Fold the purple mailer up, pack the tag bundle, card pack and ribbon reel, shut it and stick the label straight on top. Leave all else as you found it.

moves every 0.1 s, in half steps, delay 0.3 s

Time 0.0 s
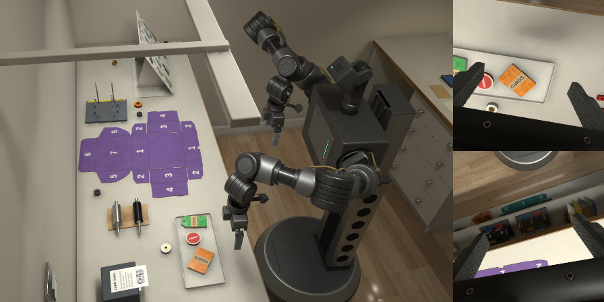C544 R566778567500600500515500401110e548698627 L530790456500600500515500401110e588710436

hold
R500494500 L500494500
R500482500e500482500 L500482500e500482500
R500466500e500464500 L500466500e500464500
R501452502e500452500 L501450502e500452500
R503444501e503450503 L503444501e501450502
R500446500e503452503 L500446500e501452502
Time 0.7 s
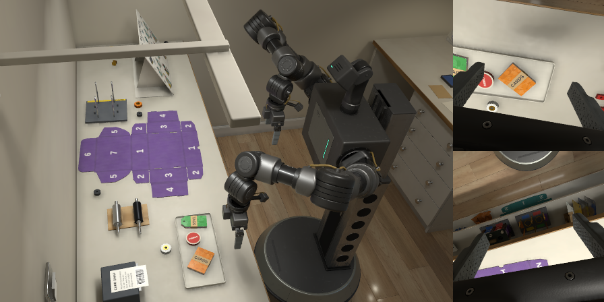C544 R566775566500600500515500401110e548694627 L530787456500600500515500401110e588706436

R500454500e502454499 L500454500e500456500
R500458500e500456500 L500456500e500456500
R500460500e497458499 L500460500e500458500
R500468500e494464496 L500470500e497462497
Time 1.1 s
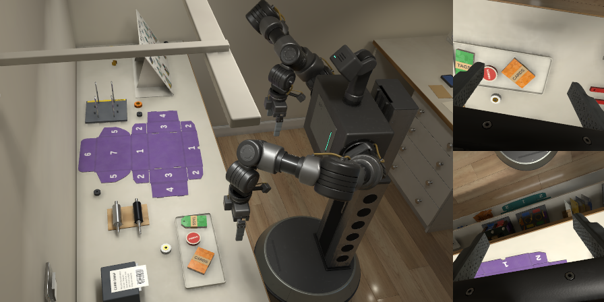C544 R566764567500600500515500401110e549684627 L530776456500600500515500401110e588697436

L500486500
hold
hold
L500498500
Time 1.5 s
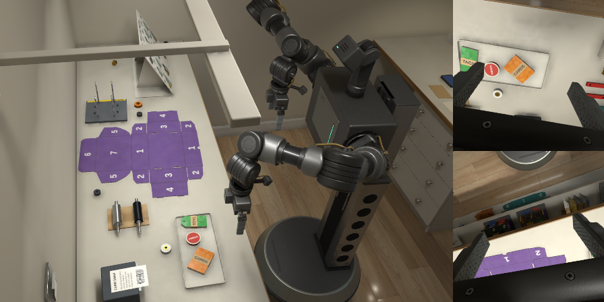C544 R566758567500600500515500401110e548677627 L530770456500600500515500401110e588689436

hold
hold
R476508515497538499460 L497504516499538503460
R449518530496578500460e488514549 L493508528500578504460
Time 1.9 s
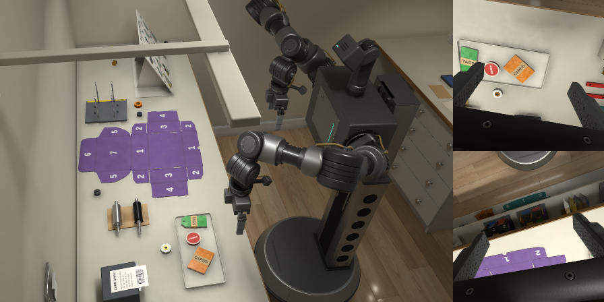C544 R566758567500600500515500401110e548677627 L530770456500600500515500401110e588690436

R434526540493598498460e493512562 L490510538498598507460
R434524541491600499460e492516560 L489508540498598507460
R437522538492598501460e487526556 L491510540498598507460e492504503
R437522536494598500469e485530550 L492510537500598506461e490512497
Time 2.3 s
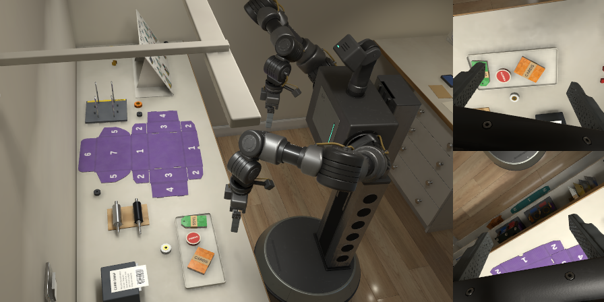C544 R558761571500600498472498404086e546679634 L529771461497600500472499404093e588689437

R434524535494598500500e488530547 L494512534500598506500e491508499
R433524538493600498500e501514542 L492510535500598506500e489510500
R436524541493600498500e505510541 L491510540496598508500e487514500
R436522541492598496500e500518540 L493510539495598510500e487510505
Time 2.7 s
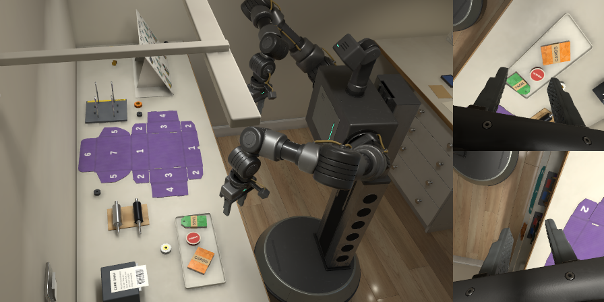C544 R544766579497600493417494445040e543685645 L528773468493600503417496444040e586690437

R437524538489596493500e493532543 L492510537493598511500
R437524536489598493500 L492510535493596511500e486510503
R435524537488598492500 L492510537492598512500e484514502
R435522537488598492500 L492512537492598512500e487508505
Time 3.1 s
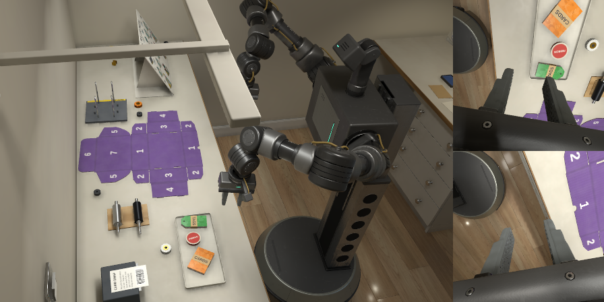C544 R531771587495599490401496511040e543689654 L526776476490599505401490510040e583691439

R437524538488596492500 L492510537492596514500e490498512
R435524539487600494500 L493510539492598514500e490496514
R435524539487598494500 L493508539492598514500
R439520536489592493500 L492510535492592512500
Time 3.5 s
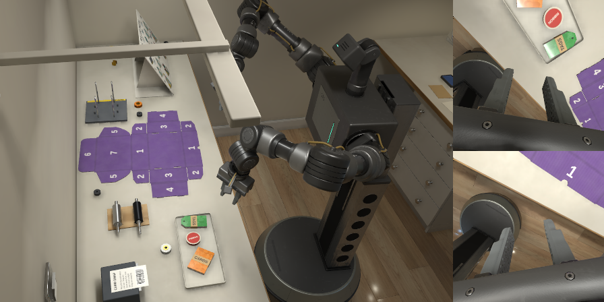C544 R518776595493599486431505572040e542697662 L524778483486599508431485571040e580693440

R459514522493558494500 L495506521495560508500
R484506508497524499500 L498502507
hold
R504496499
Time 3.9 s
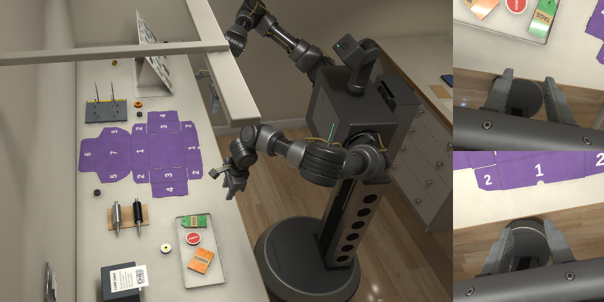C544 R506780602489598484484514598040e541703667 L523780490484598511484486598040e578692442

R502496499500498500500
R500500500
hold
hold
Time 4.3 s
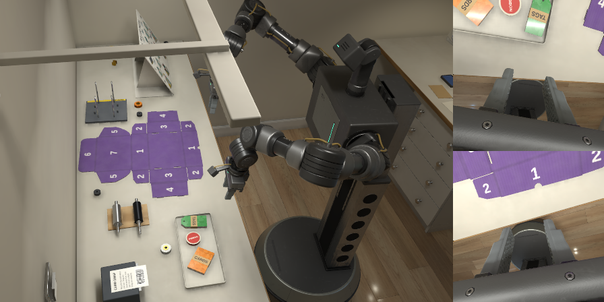C544 R506780601488598484486514598040e541703667 L523780490484598512485486598040e578693442

hold
B500500495
B500500486
B500500475
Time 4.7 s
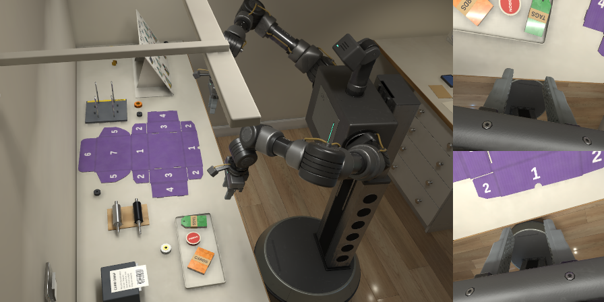C544 R506780601488598484485514598040e541703667 L523780490484598512485486598040e578693442

R500500504 L500500504 B500500466
B500500456
B500500447
L499498503 B500500439
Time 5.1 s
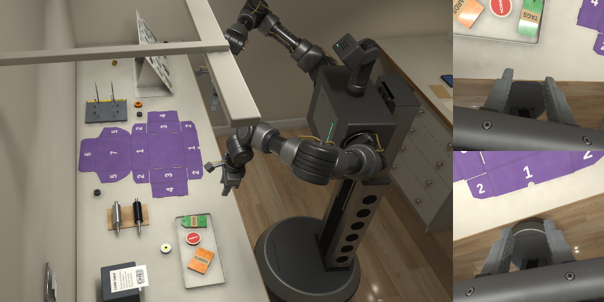C544 R509780610487598485491514599040e547703673 L518780498485598513491486599040e571693446

R501500502 B500500432
R501500504 B500500426
L501500502 B500500421
L501500502500502500500 B500500418
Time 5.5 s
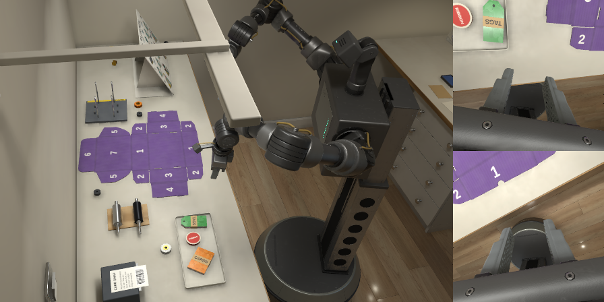C544 R518780632485598487508514599040e566703688 L509780520487598515508486599040e552693461

R502498499 B500500415
B500500415
B500500415
B500500417
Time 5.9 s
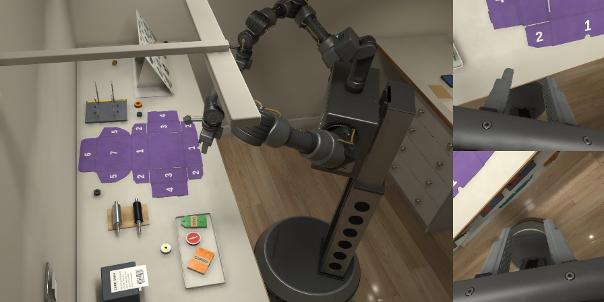C544 R537780660483598491530514594040e597704703 L502780553491598518531486594040e530693485

B500500419
B500500422
B500500428
B500500434
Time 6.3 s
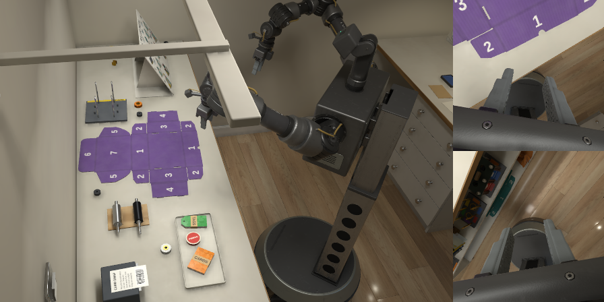C544 R563780683481598495552514584040e631704711 L503780587496598519552486584040e514693515

B500500443
B500500450
L499500496 B500500458
R497500499 B500500468
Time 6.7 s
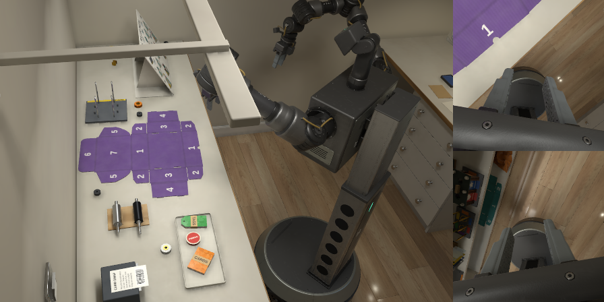C544 R587780696480598499567514573040e659704711 L510780614499598520568486572040e507693541

L499500496500498500500 B500500479
R497500497 B500500489
L499500496 B502500493
B509500485
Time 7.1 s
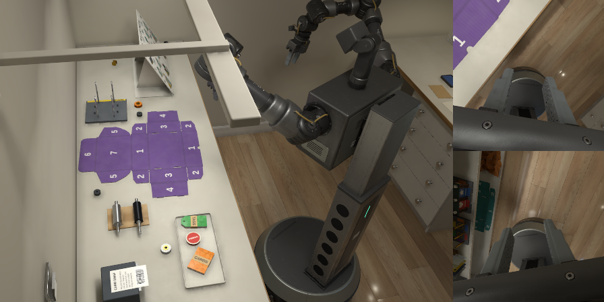C544 R600780702480598501574514566040e673704708 L516780627501598520574486566040e505693554

B518499470
R500502506 B528499453
L500502513 B535498441
R503504508 L502502510 B541498433
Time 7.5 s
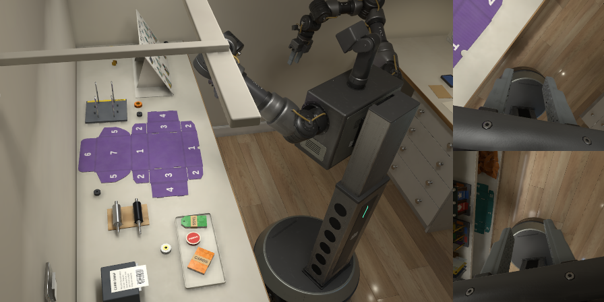C544 R603779704480598503577514563040e677703710 L516779634502598520577486563040e503693563

B544497427
B545497426
R502498499 L502498499 B544497426
B541497431
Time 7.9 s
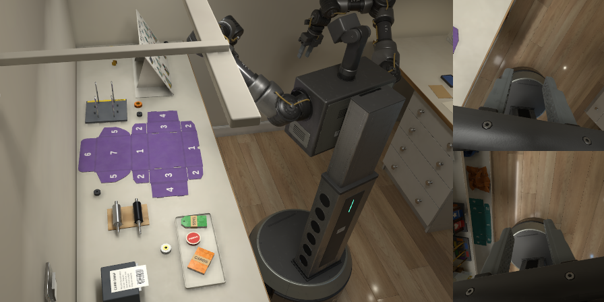C544 R621780724481598506587514547040e694704714 L522780671506598519587486547040e495693603

B536498439
B530498451
B521499466
R496498495 L497498492 B511499480
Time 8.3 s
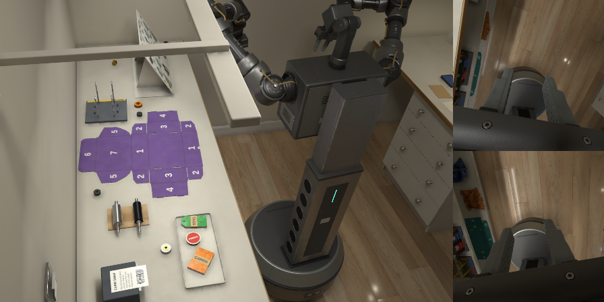C544 R643780740483598509595514529040e713703715 L536780708509598517595486529040e496693645

B503499496
R495496493 L495496491 B501499506
B502499514
B503500521
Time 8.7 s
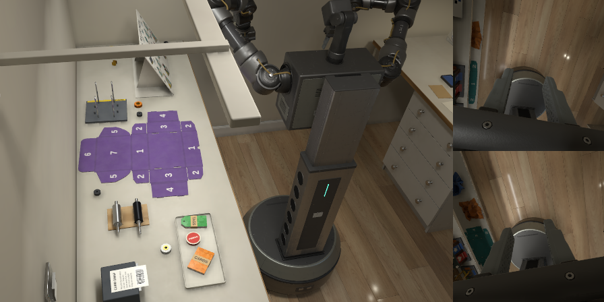C544 R651780744483598510596514523040e719704715 L541780719510598516596486523040e498693660

B504500529
R499500503 L498502501 B505500537
R497498499 B506500543
R497498497 B507500550
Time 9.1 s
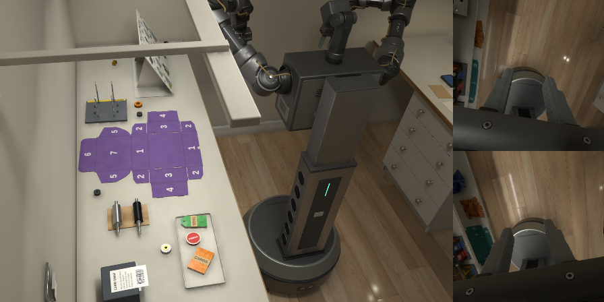C544 R643780746483598509595514528040e712704721 L535780714509598517595486528040e494693653

B508500557
B509500562
R498500501 L499500498 B510500567
B511500573
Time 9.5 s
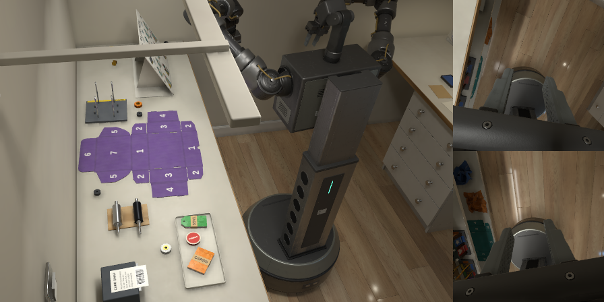C544 R622780749482598507590514541040e694703734 L519780703507598518590486541040e488693637

B511500576
B512500581
B512500584
B513500588
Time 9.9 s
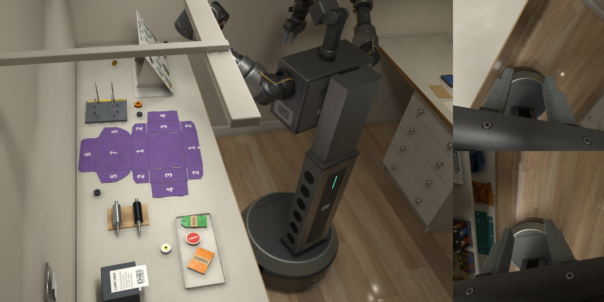C544 R591780750481598503580514558040e665703749 L500780684503598519580486558040e482693613

R499500498 B513501590
L499500498 B513501592
B513501592
B514501593
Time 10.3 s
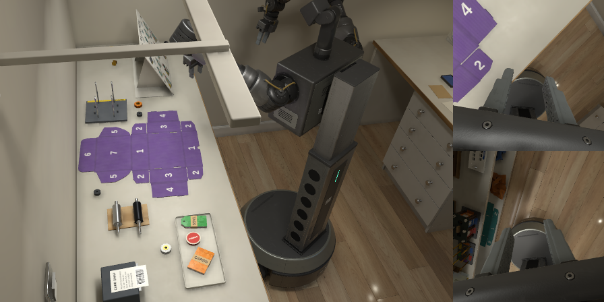C544 R555780742480598498564514575040e627703759 L482780656498598520564486575040e482693583

B513501590
B513501590
B513501588
B513501585
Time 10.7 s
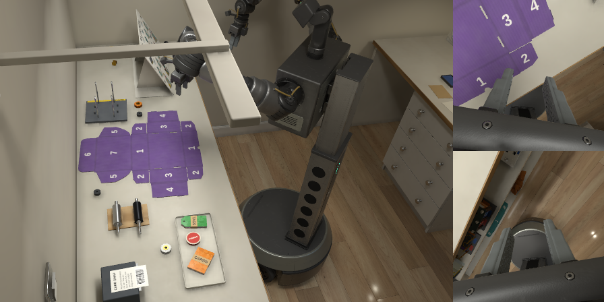C544 R520780724482598494543514589040e586703759 L471780623494598519543486589040e490693552

B512501581
B511500577
B510500573
B510500567
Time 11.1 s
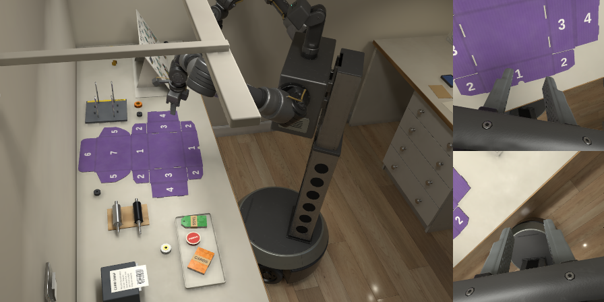C544 R492780700484598489521514597040e548703750 L469780590489598517521486597040e504693526

B510500563
R501500502 B509500557
L499500503 B507500550
B506500543
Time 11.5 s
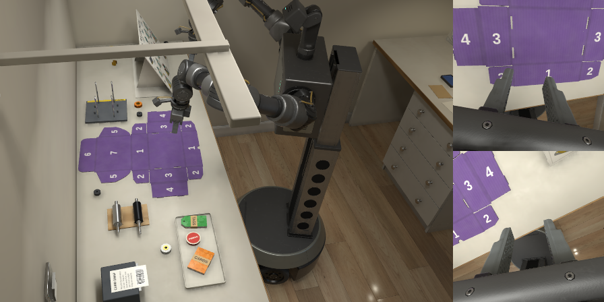C544 R475780677486598486502514599040e520703736 L473780564486598514502486599040e520693508

R503498503 B505500535
B504500527
B503500520
L499500503 B502500513
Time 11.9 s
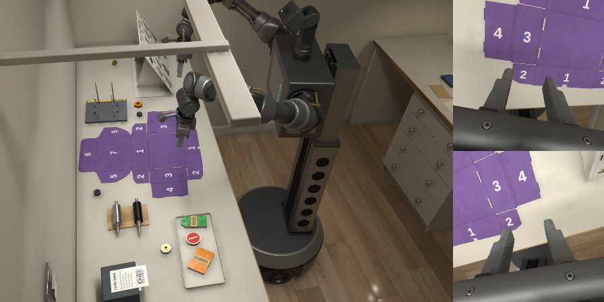C544 R466780659488598485489514598040e503704724 L479780548485598512489486598040e532693498

R501500504
hold
hold
hold
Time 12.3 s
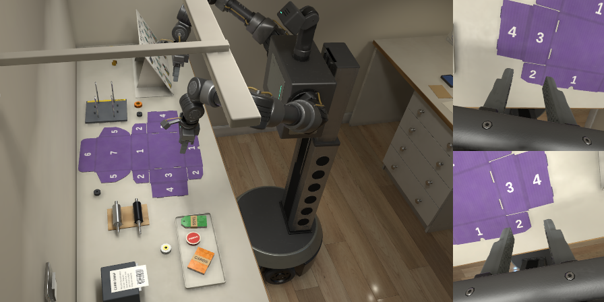C544 R464780654488598484485514598040e498704720 L481780542484598512485486598040e536693495

hold
hold
hold
hold
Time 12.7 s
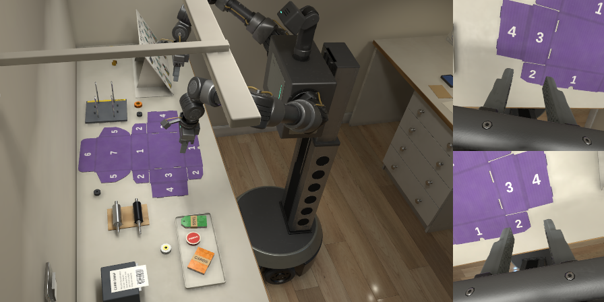C544 R464780654488598484485514598040e498704720 L481780543484598512485486598040e536693495

R475526486501500497500 L474526503499500496500
R451554471502498495500 L447554507500500494500
R434572460504498492500 L429574509499500492500
R432572459504498492500 L426574508499500492500
R437570462504498492500 L431570509499500492500
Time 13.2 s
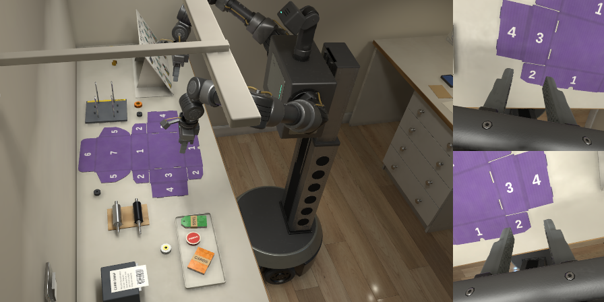C544 R462783653489598485485514598040e494707715 L478783544486598511485487598040e531696498

R442566464504498494500 L437566508498500494500e441564548
R442564464504498494500 L437566508498500494500
R439566461502498495500 L437570508500500494500
R440570465502498495500 L437570508500500494500
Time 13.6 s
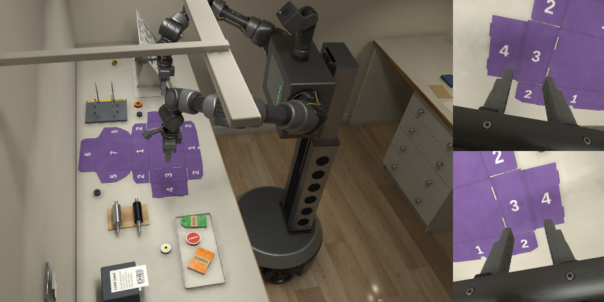C544 R448798645496599487484512598040e486715699 L463798545492599511484488598040e518707508

R448572470503498497500 L445570508499500496500e457576556
R456570474 L454568508499500498500
R464570477502500499500 L463570505499498498500
R470572481 L469570503
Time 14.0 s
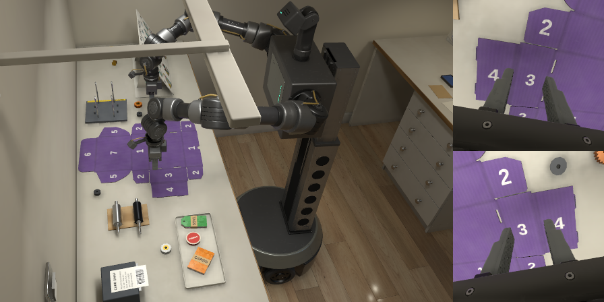C544 R436811638500599489483510598040e482726681 L451812547497599510484489598040e507721521

R478566487500500500500 L475564503e485566540
R486542492 L486540503e491546522
L496516501e499520509
R500500500 Le502502499
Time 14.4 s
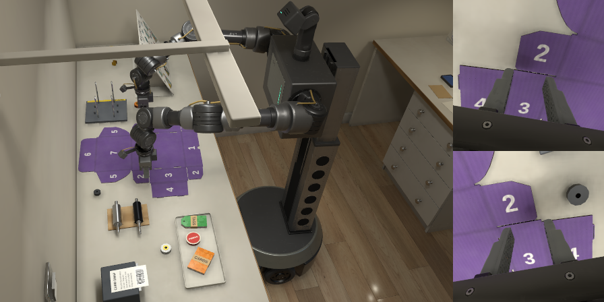C544 R429826633502600491483510598040e482739666 L443826548499599510483490598040e503735530

hold
hold
R490508497 L492504495
R485514493502498499500 L486512490
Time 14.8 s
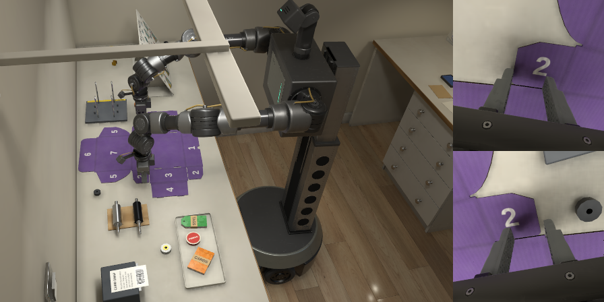C544 R428829633501600490483510598040e482740664 L442830548498599510483490598040e502738531

R488520492 L488518492500498500500
R495518493 L496520495
R500514500
hold
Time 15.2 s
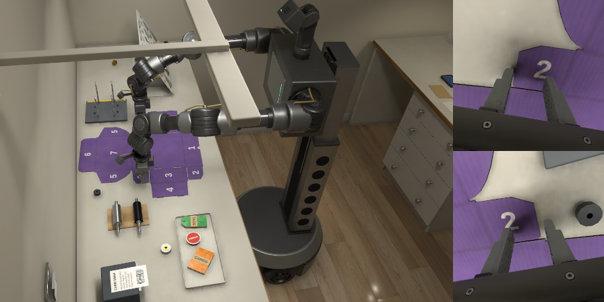C544 R426831632502600491482509598040e483745658 L440831547498600510483490598040e502740534

hold
L498502501
hold
R500506500
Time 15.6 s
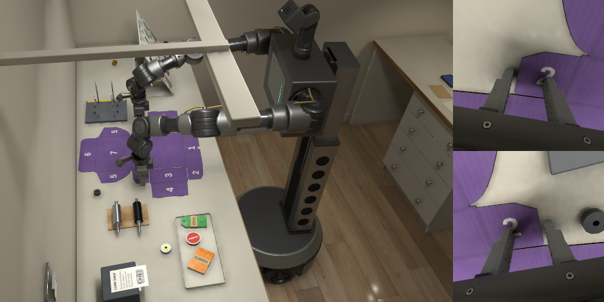C544 R425833631501600491482509598040e484746657 L441833547498600510482490598040e502742534

R497504499 L499502503
R499504496 L498502505
R499504492 L497502510
R500504487 L496502512
R501504487 L496502512
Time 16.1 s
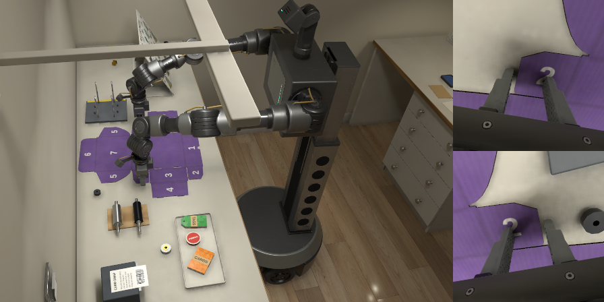C544 R425833631502600492482509598040e484746656 L441833547498600509482490598040e502742535

R501500487497498499500 L497498510
R503492486 L497490510
R503484484 L498482511
R505474485 L499474513
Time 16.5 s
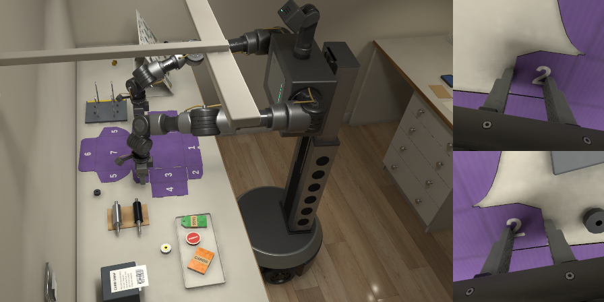C544 R425833631501600492483508598041e484747655 L440833549498600509482491598041e501742536

R505472483 L498472518
R506472481 L497472520
R505482483 L497480516
R502496493 L500496506
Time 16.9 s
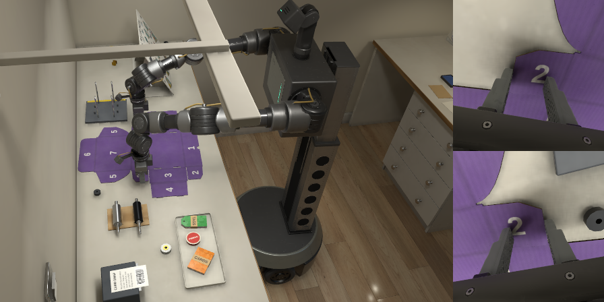C544 R425829630501600492482508598042e484743655 L440829549498600508481492598041e501739536

R500514504 L502514495
R499526513 L503526486
R499528513 L501530487502500499500
R500526506 L502528493
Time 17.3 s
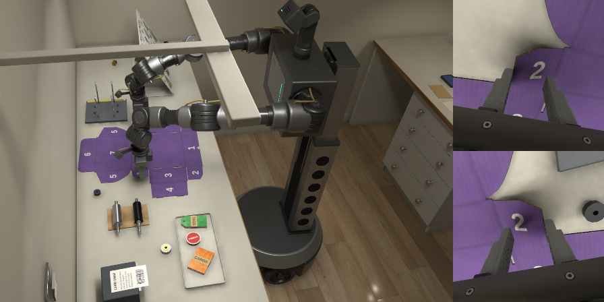C544 R425826629502600492482508598041e484742655 L440826550498600508482491598040e501737536

R501518497 L500518504
R503508490 L499508509
R502494489 L499496509
R503484490 L499484509
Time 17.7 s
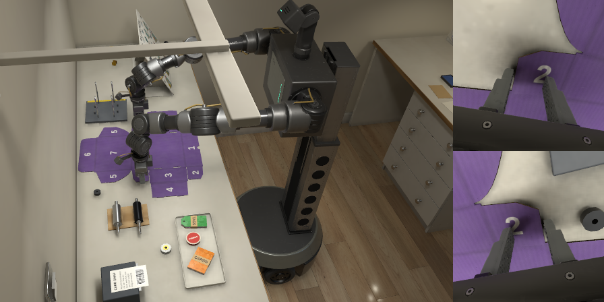C544 R425832631502600491482510598040e484746656 L440832548498600509482490598040e501741536

R502476489 L498476511
R503472486 L497472516
R504470482 L497470520
R505468475 L496466525
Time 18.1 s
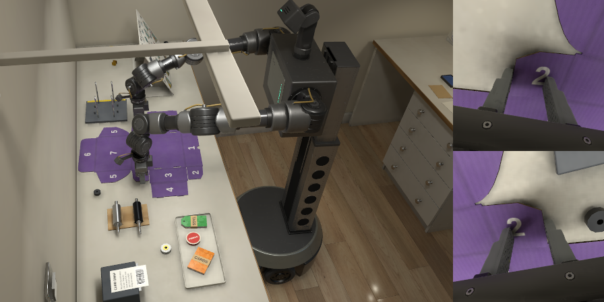C544 R425830630502600491482509598041e484744655 L440831549498600509482491598041e501740536

R507468467 L495466532
R508468463496500500500 L492468537504500500500
R508472459489500498500 L492470541510500503500
R507472457480500497500 L492472541518500504500
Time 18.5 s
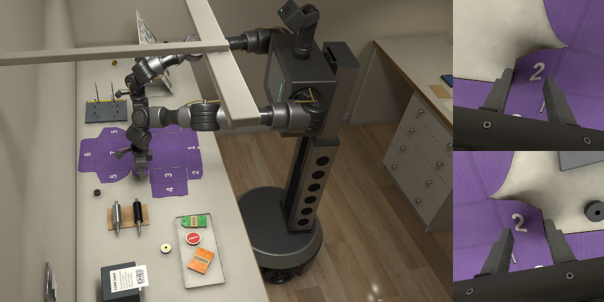C544 R426824627502600492482509598041e484739654 L440824551498600508481491598040e501735538

R509476454475500495500 L491476546527500505500
R509478450470500494500 L490478548532500505500
R509484450468500495500 L491486550532500505500
R509492450468500495500 L491494550532500505500
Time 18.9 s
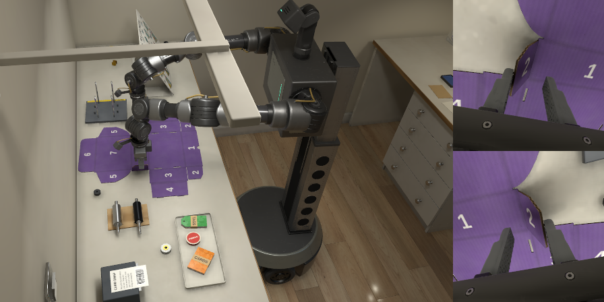C544 R427818619503598482482518597040e484736656 L438818560497598517482483597040e501733536

R510502452467500493500 L493504550533500507500
R509514454467500493500 L491510546533500507500
R508522459470500494500 L493522539530500506500
R508534463475500496500 L492532537523500504500
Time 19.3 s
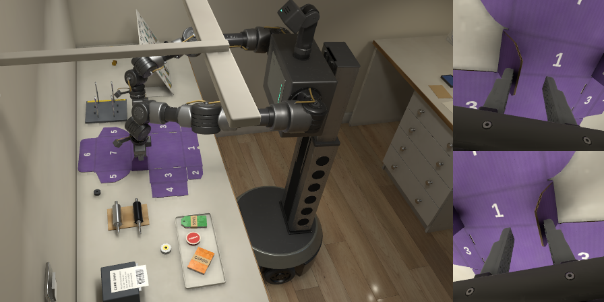C544 R429816608507592462483539591040e482738662 L436816570493592538483461590040e503736530

R506540470484500497500 L494540530516500503500
R504542477 L495542525
R503532484 L497534514
R502516493 L500516506
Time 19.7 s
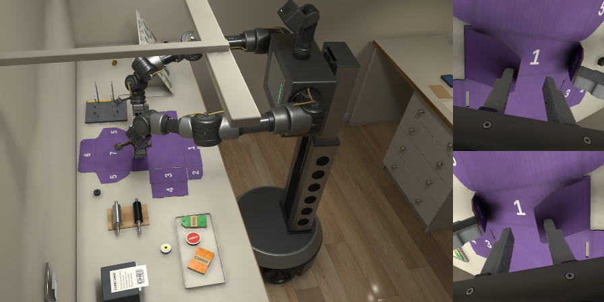C544 R431821600510583445485556582040e482747664 L435821578490583555485444582040e503746528

R501496502 L501496497
R499478509 L504478492
R497464520504500500500 L504462482496500500500
R494454534514500503500 L505452468487500499500
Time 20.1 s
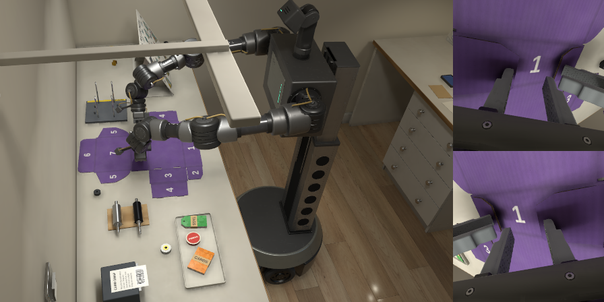C544 R431826598511582444485557581040e483750661 L434826581490582556485443581040e503749530

R492458541521500505500 L508458459480500497500
R493470539523500504500 L509472460475500496500
R495486534523500504500 L508488465475500495500
R493492533525500504500 L505490468476500494500
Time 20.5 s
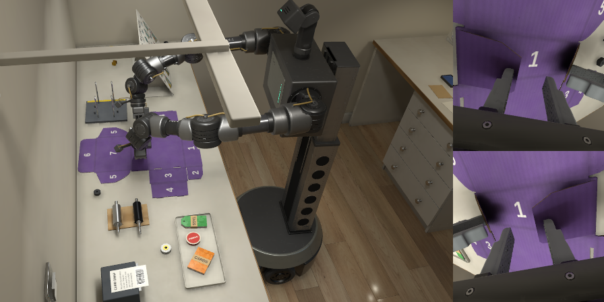C544 R430819603509585449485552584040e482742665 L435819576490585552485447584040e503741527

R492496541527500505500 L507496461475500495500
R490500555534500506500 L510500445466500494500
R507492564534500506500 L527492441466500494500
R534470562529500504500 L554470456470500494500
